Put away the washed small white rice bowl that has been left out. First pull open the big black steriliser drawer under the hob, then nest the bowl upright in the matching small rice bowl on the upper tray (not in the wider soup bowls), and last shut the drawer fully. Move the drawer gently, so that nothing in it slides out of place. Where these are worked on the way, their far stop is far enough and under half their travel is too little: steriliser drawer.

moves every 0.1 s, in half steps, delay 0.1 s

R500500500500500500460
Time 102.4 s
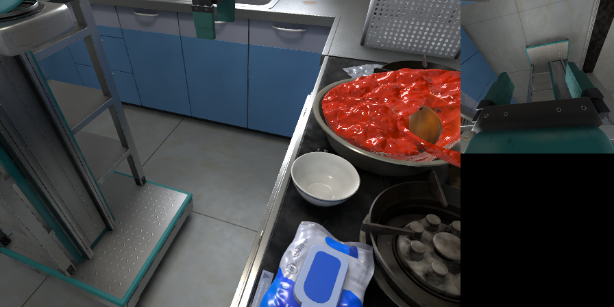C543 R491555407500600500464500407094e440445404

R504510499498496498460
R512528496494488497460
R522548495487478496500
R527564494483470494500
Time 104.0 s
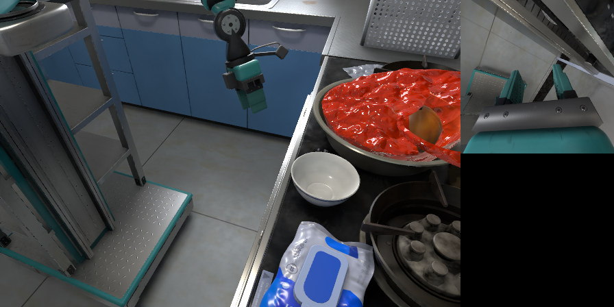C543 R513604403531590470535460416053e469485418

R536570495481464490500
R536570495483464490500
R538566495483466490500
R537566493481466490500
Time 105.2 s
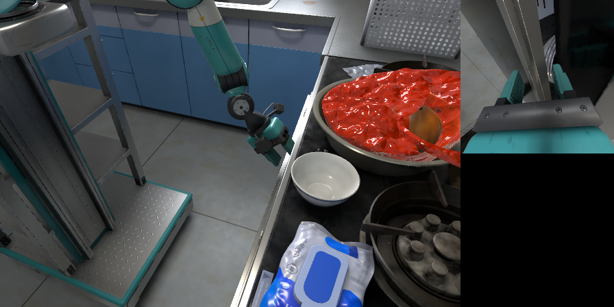C543 R536641398565571474566430473053e475533414

R517516494500498498500
hold
hold
hold
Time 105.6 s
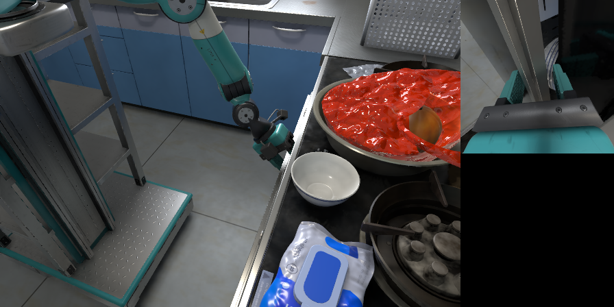C543 R539644397566571474566429475053e474539412

R500500500500500500460
R500500500500500500460
R500500500500500500460
R502496498500500500490
R502496500500500500490
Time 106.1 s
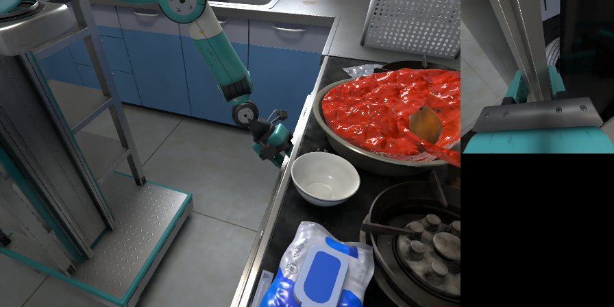C543 R539644397566571475566429475038e474539412

R496496501500500500490
R490496503
R475496509
R460496515
R445496523
R433496527
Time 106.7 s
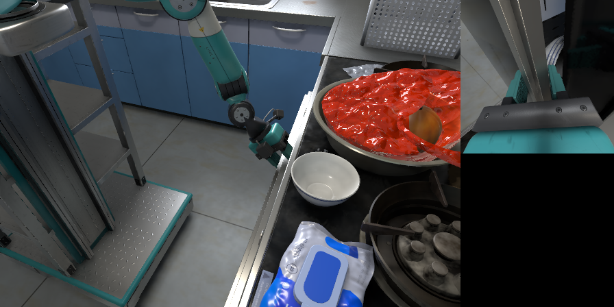C543 R535644398566570475566429475038e474537414

R422498533
R414498536
R410498536
R408498538
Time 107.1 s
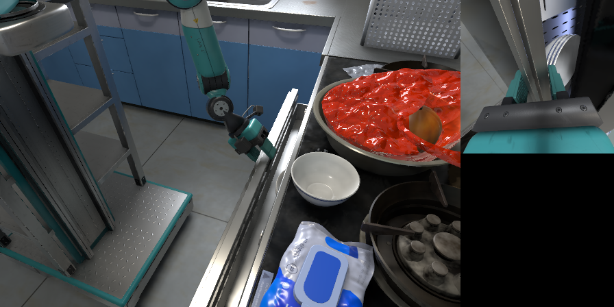C543 R520644404567570474565429475038e473535423

R406498539
R408498538
R406498539
R406498539
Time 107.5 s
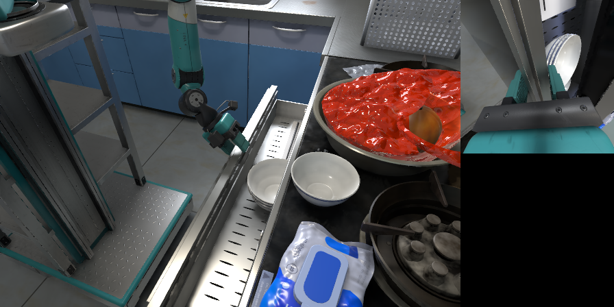C543 R504644410567570474565428475038e467536438

R406498539
R406498539
R408498538
R410500538
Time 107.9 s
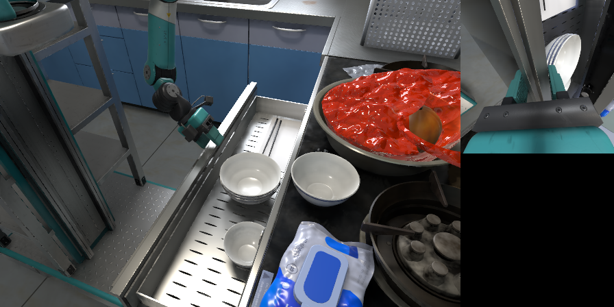C543 R485644418567570474565428475038e454541456

R420498535
R431498529
R445498523
R456498520
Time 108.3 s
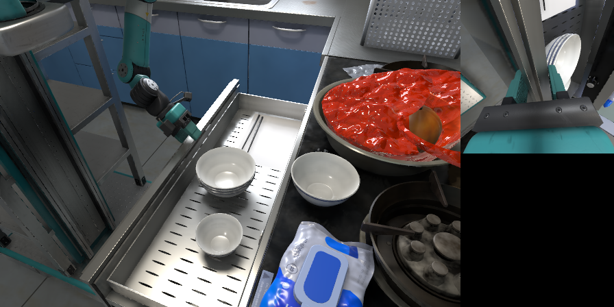C543 R468644424567570474565428475038e436545470

R472498514
R483500508
R493500505
hold
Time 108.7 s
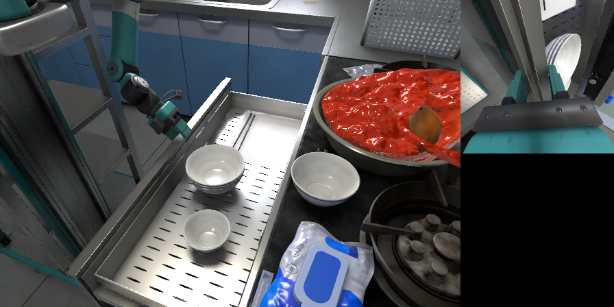C543 R460644427567570474565428475038e427546475

hold
R496500503502500502514
hold
R498500502
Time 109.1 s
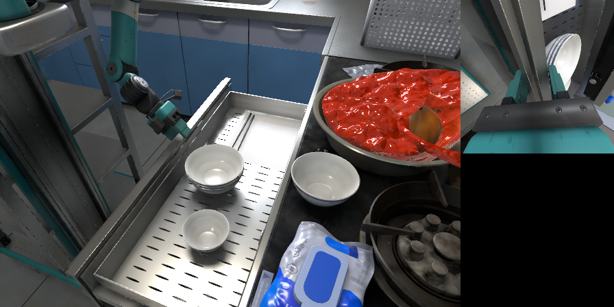C543 R459644428567570474565428475048e426546476

R502500500500500502500
R498496500500500502500
R486480504501500504500
R479456509503500508500
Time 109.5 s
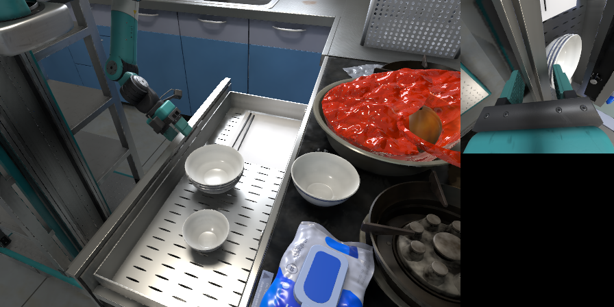C543 R459644428566571474566429474052e427545476

R486428502508500517500
R501410490512500527500
R525420462509500525500
R546434439506500517500
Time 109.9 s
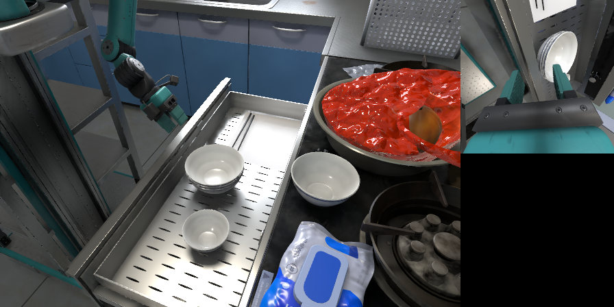C543 R456631428558579478573438471052e433529477

R558450422504500512500
R564456417503500508500
R565460415503500506500
R564462419503500506500
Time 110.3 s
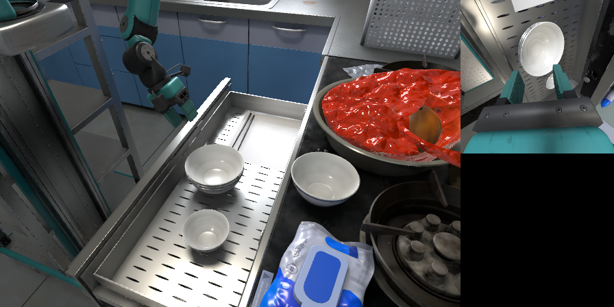C543 R466620416550584481579446470052e461510451

R565460415503500506500
R564460417503500506500
R564458417501500508500
R564460417501498508500
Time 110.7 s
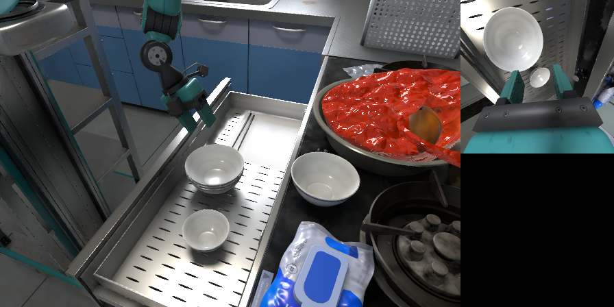C543 R480612398546587482581450468052e473493416

R564460417503498508500
R564462417503500506500
R564460419503500506500
R562462421503500508500
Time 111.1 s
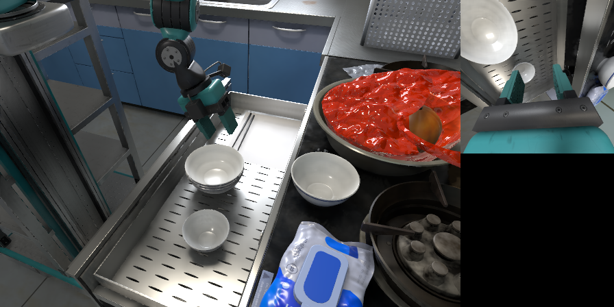C543 R494603380542589484583455468052e469481392

R562460421503500508500
R562460419503500506500
R562460417503500506500
R562462421503500506500
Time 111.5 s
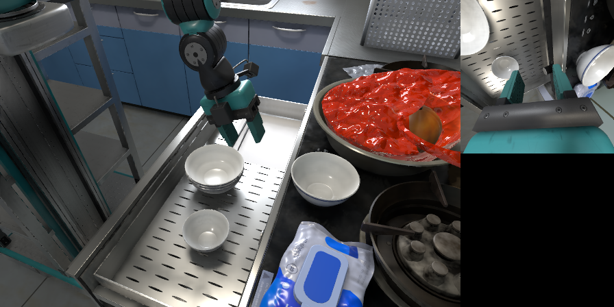C543 R507595364537592485585460467052e464476379

R562462423503500506500
R557464426503500506500
R541472444
R526484464500500502500
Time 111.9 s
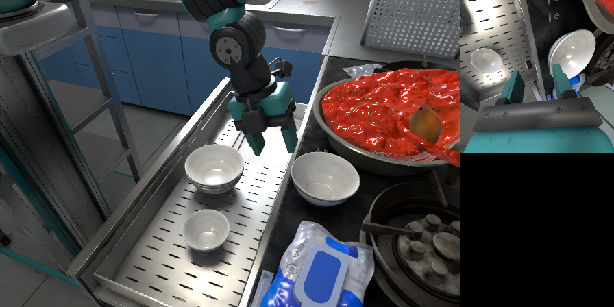C543 R520588348533593488587464466052e462477371

R514492484
R505498495
hold
hold
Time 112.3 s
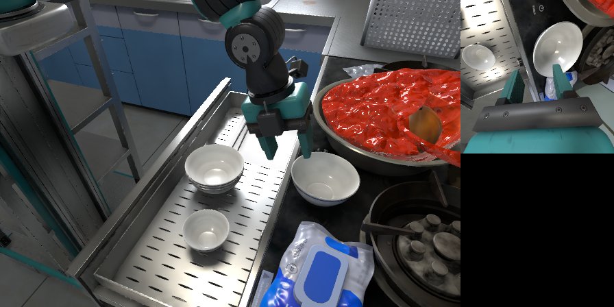C543 R523585344532594488588465466052e462478369

R504514501500500500473
R508530501
R512544500
R514542498
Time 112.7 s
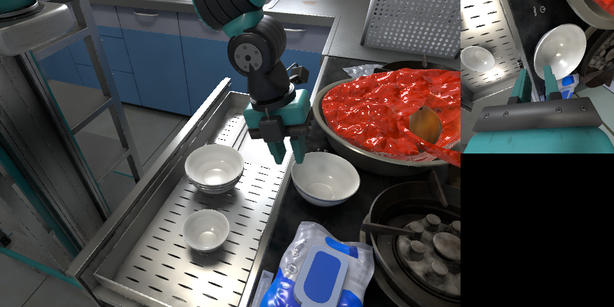C543 R524589344532594488588466466025e463481369

R512536498
R508524497
R504512499
hold
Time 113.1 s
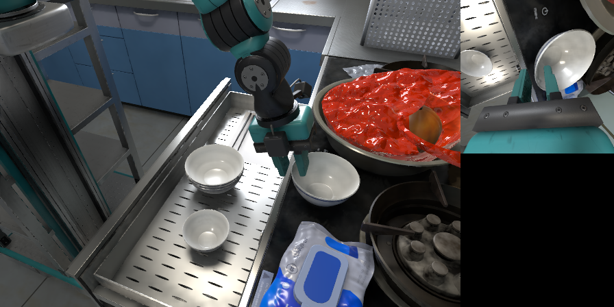C543 R526596343532594488588466466025e466487368

hold
hold
R500498500500500500474
hold
hold
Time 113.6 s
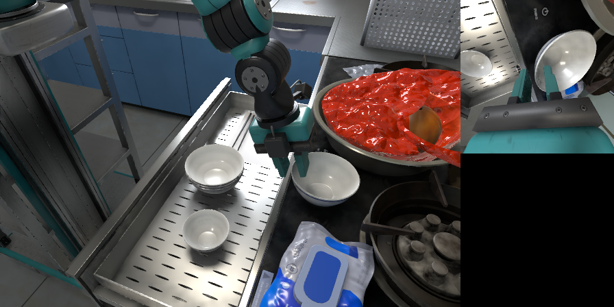C543 R527596343532594488588465466018e466488368

hold
R500498500
R494484499
R484466502500502500500
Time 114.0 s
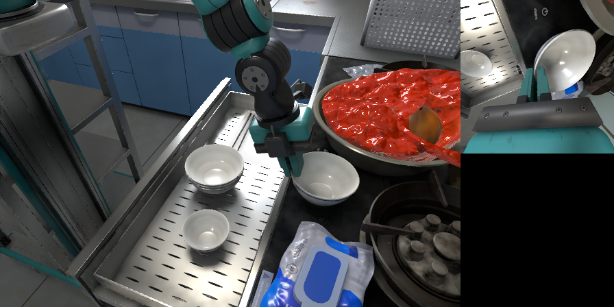C543 R526596343532594488588466466006e466488368

R457456510500508498500
R428460522500516500500
R403476531500522500500
R398496536498524500500
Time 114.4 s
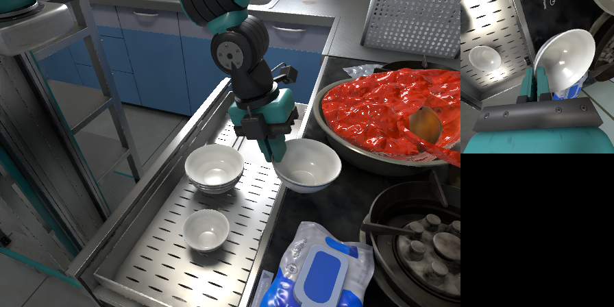C543 R516588346532594485585465460006e462477370

R390516539500528500500
R398530536500530500500
R406552535500532502500
R423570530500530502500
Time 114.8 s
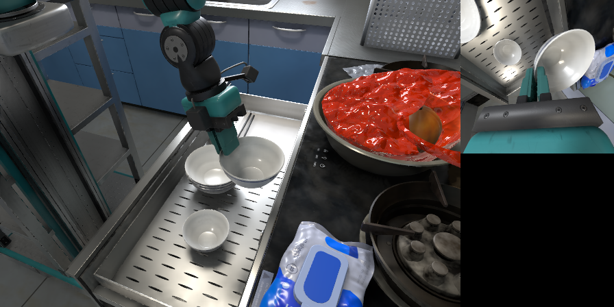C543 R494592353528594479575465444006e459470373

R437592528500530500500
R452600520500528500500
R460608521500526500500
R464608519498526500500
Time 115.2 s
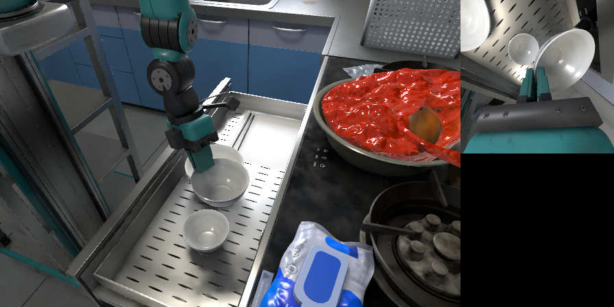C543 R482611358523594474562466429005e467484376

R466604519498526500500
R470596514500524500500
R477572511500518498500
R485544508500512498500
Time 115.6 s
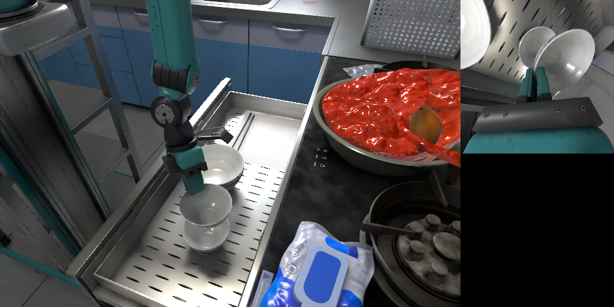C543 R476632361517594471548466419005e474506379

R493520505
hold
R500498500
hold
hold
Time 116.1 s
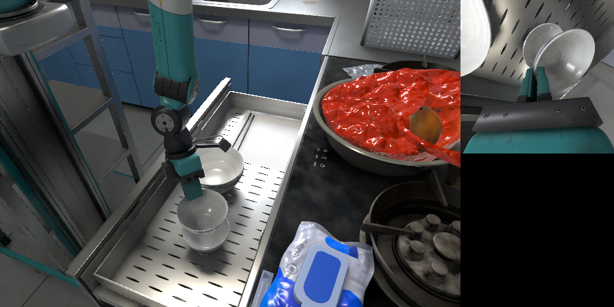C543 R474636362517594470545465418006e475512381

R500498500498500500500
R500506500
R502520502
R502538502
R502556502
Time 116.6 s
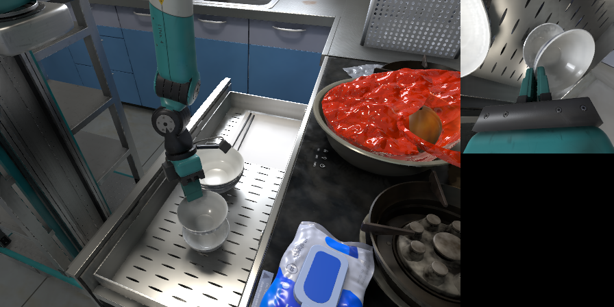C543 R474638362517594469545465418006e475514381

R500560500
R500554500
R500538500
R500526500
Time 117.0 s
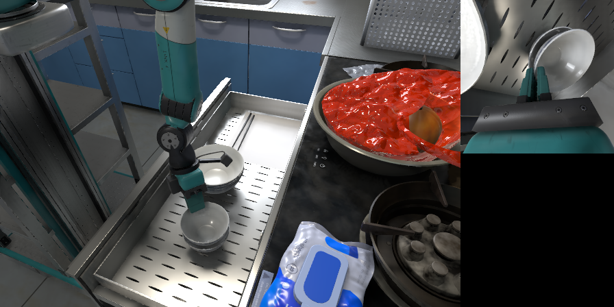C543 R475648362517594469545465418006e475526381

R500514500
hold
hold
R500502500500500500516
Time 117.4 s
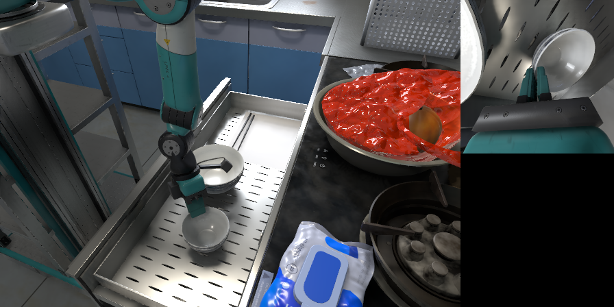C543 R475653362517594469545465418006e474529381

hold
hold
hold
R500496500
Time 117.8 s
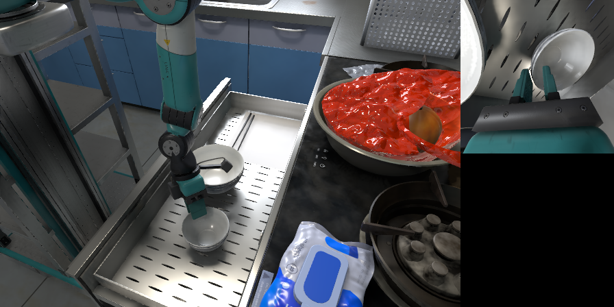C543 R475653362517594469545465418021e474530381

R499476504
R495450509
R497418508
R495402509500502500500
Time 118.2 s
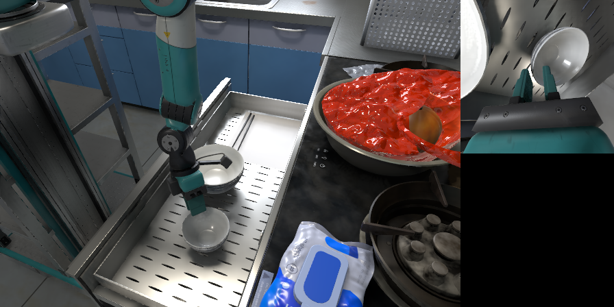C543 R474648363517594469545465418022e475525382

R484408530504510497500
R466432561509518493500
R453464585513526490500
R446488598515530490500
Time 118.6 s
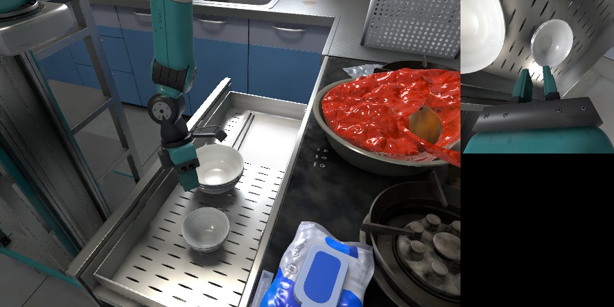C543 R471631369517594471539466414022e476508388

R445502600515530490500
R443500600515530488500
R441500603515530488500
R441500603515532488500
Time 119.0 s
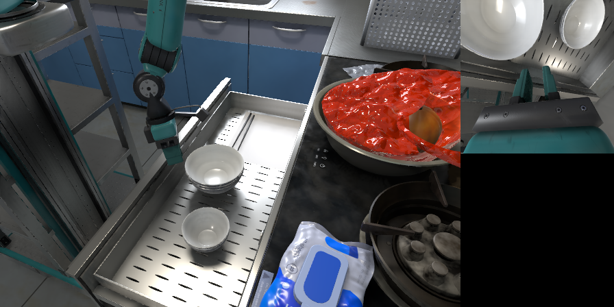C543 R459630389519595477518473405022e477510410

R443502600515532490500
R445504600517532488500
R455516587517532488500
R465530571517534488500
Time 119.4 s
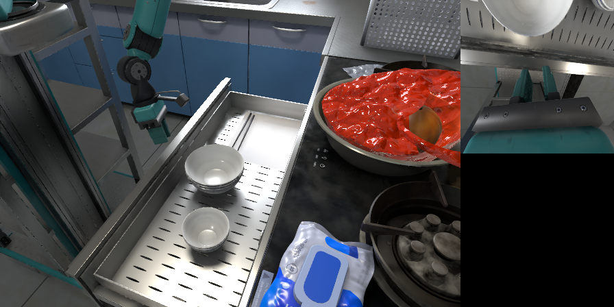C543 R449630408522596481497481402022e467515443

R484554545517534488500
R499568520517530488500
R508562503513524492500
R506542501507516495500
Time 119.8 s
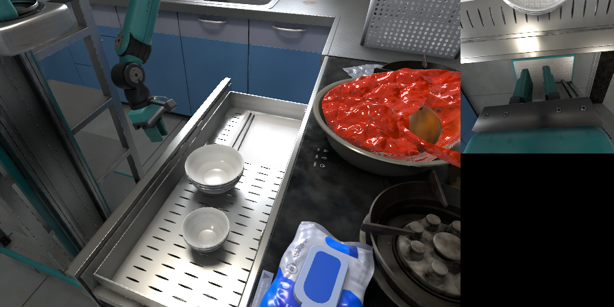C543 R443640420527595487471496404022e455527459

R504522499504508497500
hold
hold
hold
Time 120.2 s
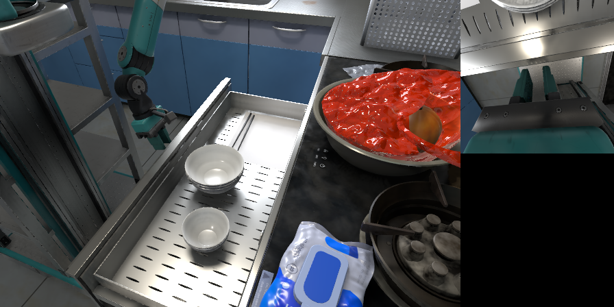C543 R444645420528595489464500407022e456533457

R506500499
R514500496500500498500
R525500491499500496500
R534500485499500496500
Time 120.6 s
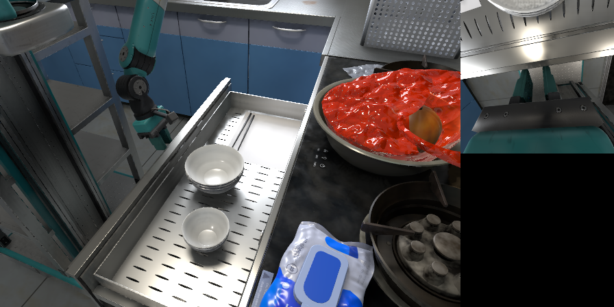C543 R446645420529595489464500407022e457532456

R554500479497500494500
R565500473497500492500
R579500469497500492500
R590500464497500490500
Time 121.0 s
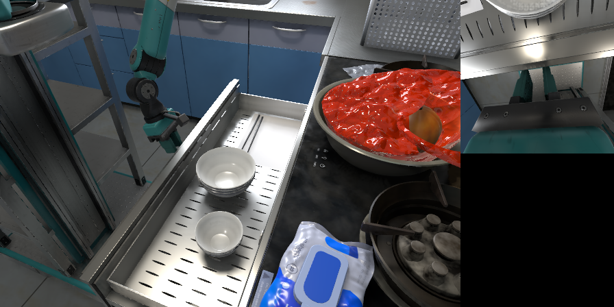C543 R456646416532594488464500407021e464530446

R596500463494500489500
R600500461494500489500
R600500461497500490500
R602500460496500488500
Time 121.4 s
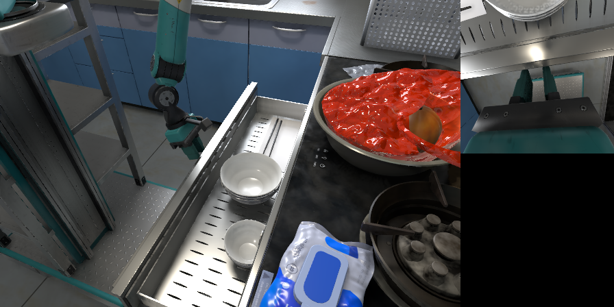C543 R474646409537592485464500407021e472527430

R600500461496500488500
R598500461495500491500
R598500461495500491500
R596500461496500488500
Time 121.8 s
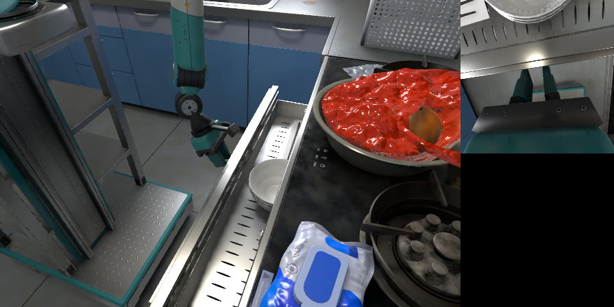C543 R491646402542589484464500407021e476525417

R596498461496500488500
R594498461497500490500
R590498464497500490500
R582498467497500490500
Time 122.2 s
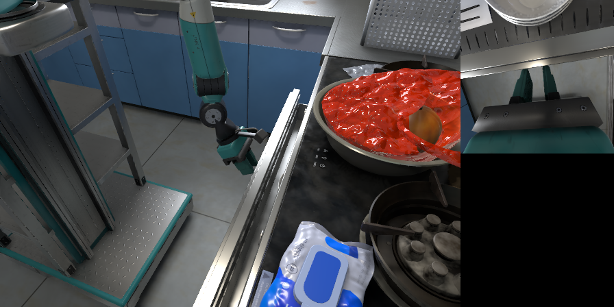C543 R512647394549585481464500407021e477527408

R569498473497500492500
R556498479497500494500
R544500484
R535500487
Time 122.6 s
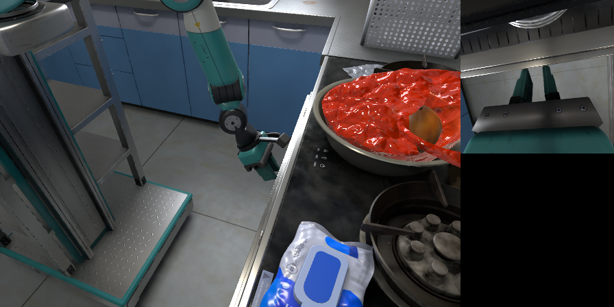C543 R526647388553582480464500407022e476531403

R527500490500500498500
R517500494
hold
hold
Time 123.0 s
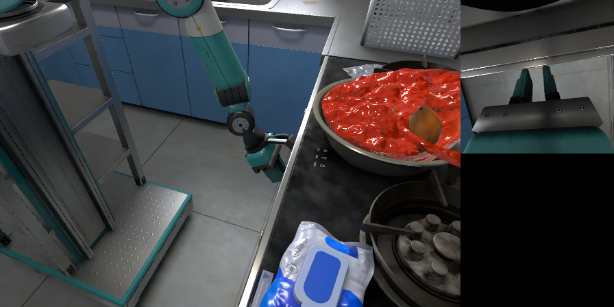C543 R530647387553582480464500407022e476533401

R490490503500500498540
R471478512500500500540
R445466523500500500540
R429458530500500500528
R423454530
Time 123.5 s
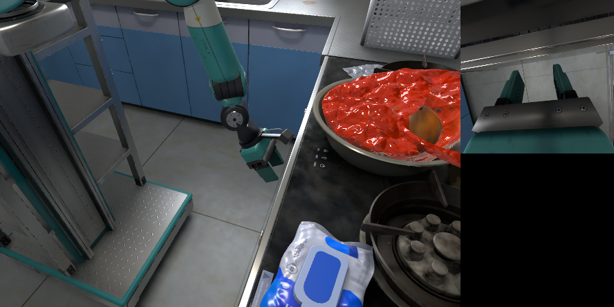C543 R526644388553582479464500407053e477527403

R429456528
R448470519
R465480513
R483492506
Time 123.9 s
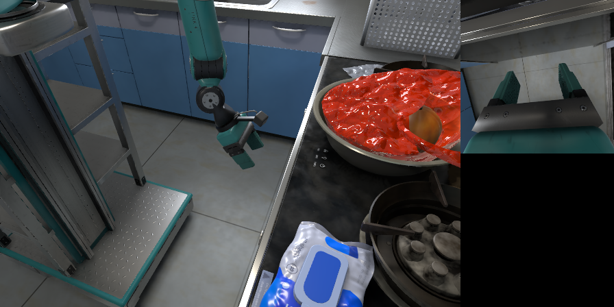C543 R511634394554582480464500407070e477516410

hold
hold
hold
hold
